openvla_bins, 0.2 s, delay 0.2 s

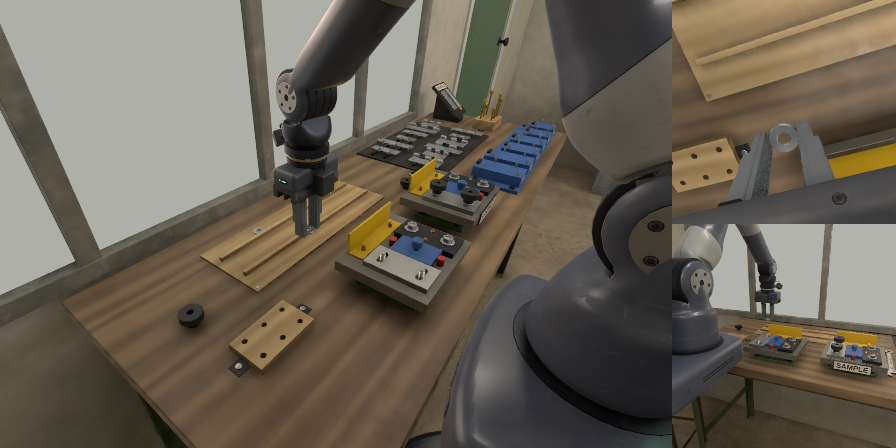R -50 2 611, -4 84 54, 59 -42 69, 26. Base. Camera 438, 2 -84 -54

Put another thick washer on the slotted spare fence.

161 129 113 128 128 128 3 128 128 128
